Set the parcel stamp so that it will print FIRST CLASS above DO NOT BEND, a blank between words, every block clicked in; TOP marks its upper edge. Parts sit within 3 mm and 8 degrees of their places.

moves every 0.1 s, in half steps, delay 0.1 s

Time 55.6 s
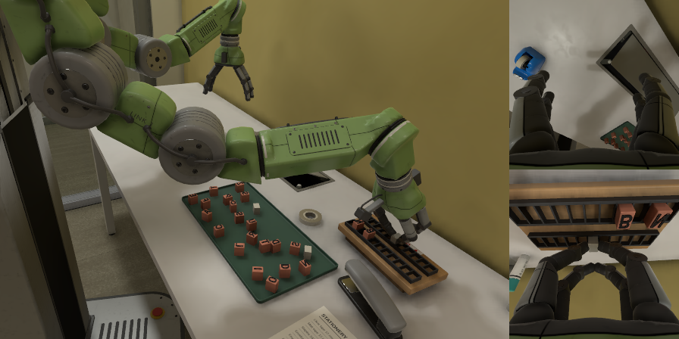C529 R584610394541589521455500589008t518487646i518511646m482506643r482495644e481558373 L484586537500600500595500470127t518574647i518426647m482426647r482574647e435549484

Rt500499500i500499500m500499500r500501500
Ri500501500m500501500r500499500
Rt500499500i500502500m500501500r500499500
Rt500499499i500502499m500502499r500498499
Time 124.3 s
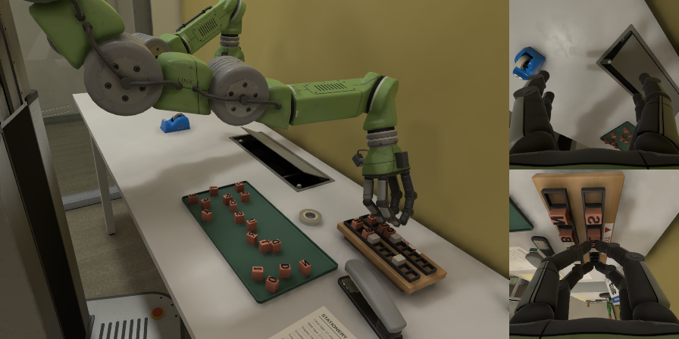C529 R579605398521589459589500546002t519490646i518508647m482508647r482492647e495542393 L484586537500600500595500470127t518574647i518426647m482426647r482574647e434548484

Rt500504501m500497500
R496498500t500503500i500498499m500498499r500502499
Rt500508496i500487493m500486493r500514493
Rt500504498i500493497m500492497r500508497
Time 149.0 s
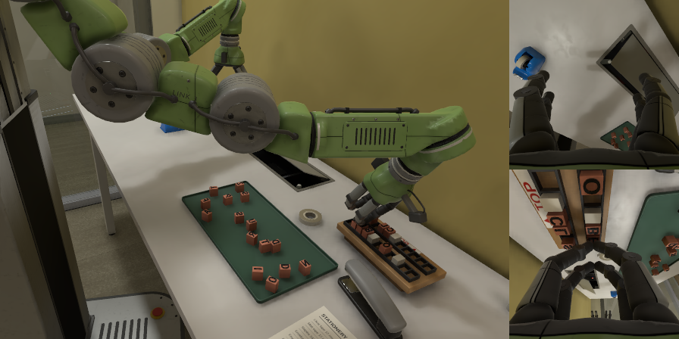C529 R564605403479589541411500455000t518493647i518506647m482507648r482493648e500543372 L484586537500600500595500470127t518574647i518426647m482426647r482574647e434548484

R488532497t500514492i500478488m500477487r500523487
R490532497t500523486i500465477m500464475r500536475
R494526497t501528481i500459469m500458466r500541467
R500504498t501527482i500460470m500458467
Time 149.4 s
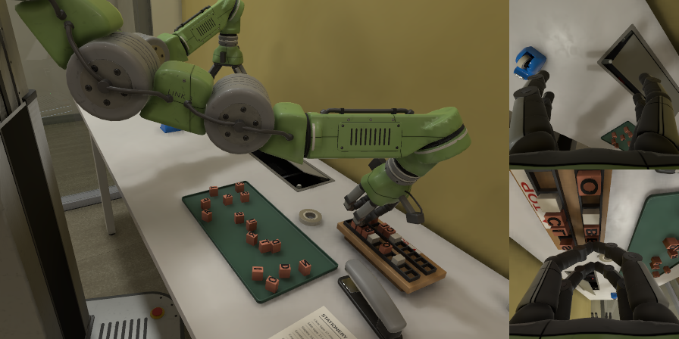C529 R563606403481589541411501455000t518495645i518504645m482505647r482496646e500544372 L484586537500600500595500470127t518574647i518426647m482426647r482574647e434548484

R506484499
R508478499r500540468
hold
hold
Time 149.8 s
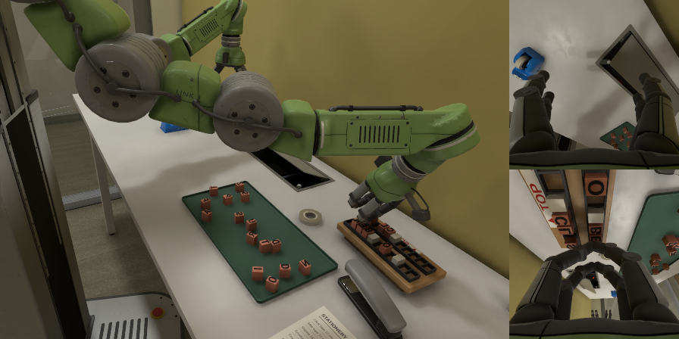C529 R565604403479589541411499455000t518495645i518504645m482505647r482496646e501543372 L485586537500600500595500469127t518574647i518426647m482426647r482574647e435549484

hold
hold
hold
hold
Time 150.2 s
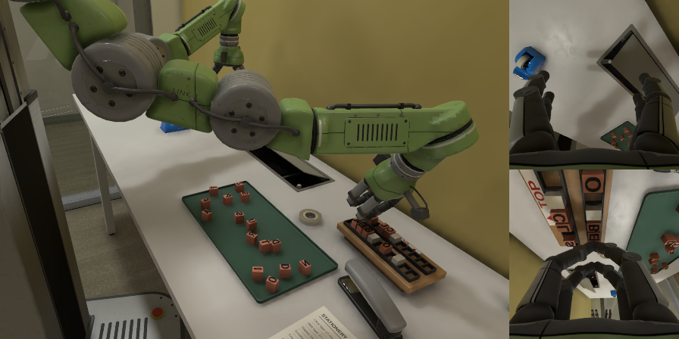C529 R564603403479589541411500455000t518495645i518504645m482505647r482496646e500542372 L484586537500600500595500470127t518574647i518426647m482426647r482574647e434548484

R500500498t500521487i500467478m500465475r500534476
Rt500515491i500475485m500474483r500525484
Rt500508495i500485492m500483490r500516491
Rt500501499i500495498m500494496r500506497
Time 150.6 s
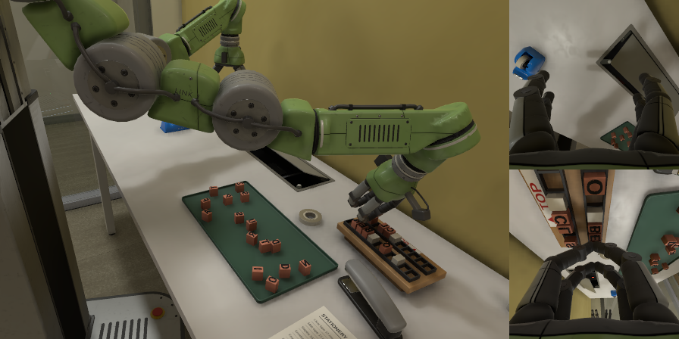C529 R565604402479589541411500455000t518494645i518504645m482505647r482495646e501542372 L484586537500600500595500470127t518574647i518426647m482426647r482574647e434548484

Rt500499500i500498500m500497498r500503498
R494500499t500498499i500500499m500498498r500501498
R484500500500496500500t500494500i500507501m500505500r500494500
R466498498502492500500t500490500i500514501m500513500r500487500
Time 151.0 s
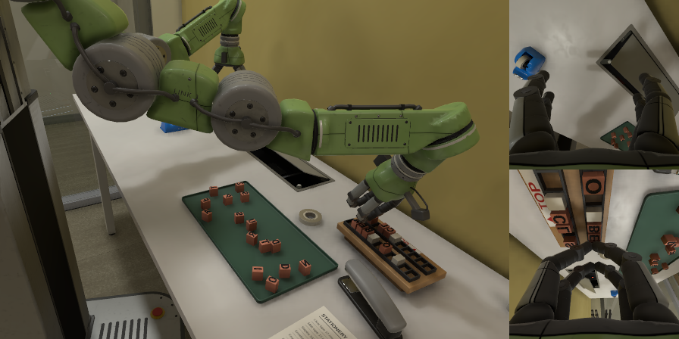C529 R564604402479589541411500454000t518490645i518505646m482507646r482494646e500543372 L484586537500600500595500470127t518574647i518426647m482426647r482574647e434548484

R444498497502486500500t500490501i500515502m500514501r500485501
R422498496504480502500i500510501r500490501
R400498496506476503500m500504500
R380500493505470505500t500500501e418528498
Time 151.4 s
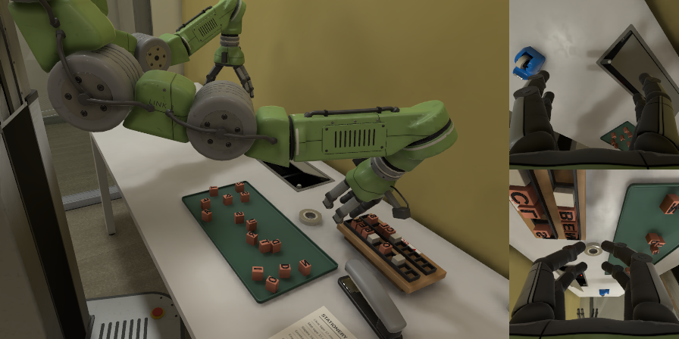C529 R551603402474588540417500444023t518480646i518519647m482520647r482480647e492547372 L484586537500600500595500470127t518574647i518426647m482426647r482574647e434548484

R368500494505466507500m500499500r500501500
R368504494505466507500t500501500i500499500m500499500
R374510494503468506500t500501500
R390518494503470506500m500499500
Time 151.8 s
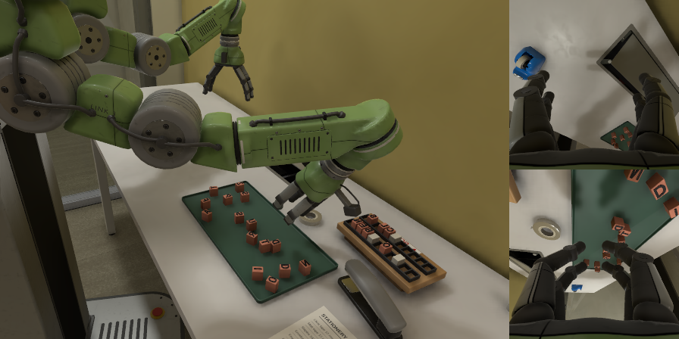C529 R524604400463586536431501427023t518481647i518519647m482520647r482480647e472551371 L484586537500600500595500469127t518574647i518426647m482426647r482574647e434548484

R410528497503476506500t500501500r500501500
R436532496503482506500
R458528497501488504500t500501500i500499499m500499500r500501500
R476518497
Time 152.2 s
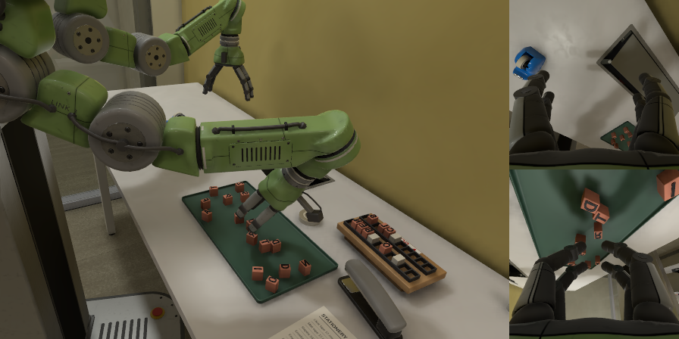C529 R507609399456584531443500418021t518481647i518519647m482519647r482481647e459553371 L484586537500600500595500470127t518574647i518426647m482426647r482574647e434548484

R488508499
hold
hold
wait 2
R498514500495498493500e488512501 Le500498500
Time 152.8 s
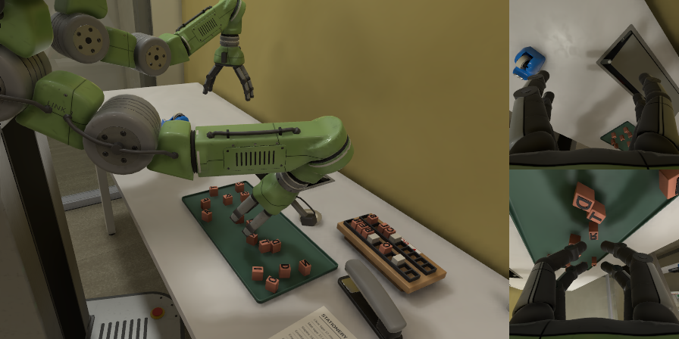C529 R505611399455584530444500417020t518482647i518518646m482518647r482482647e457554371 L484586537500600500595500470127t518574647i518426647m482426647r482574647e434548484

R496526501492498485500
R494528501494500487500
R496520500497500494500t500503500i500498500m500497500r500503500
R498512500498500498500t500505500i500496500m500495500r500505500
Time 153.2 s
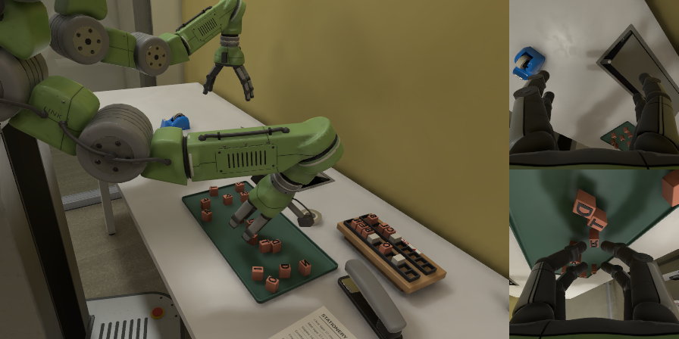C529 R505615399461588526445500417020t518482647i518518646m482518647r482482647e453558371 L484586537500600500595500469127t518574647i518426647m482426647r482574647e434548484

R500506500t500505500i500496500m500495500r500506500
Rt500504500i500496500m500495500r500505500
Rt500501499i500499499m500498499r500502499
Rt500504498i500494497m500494497r500506497
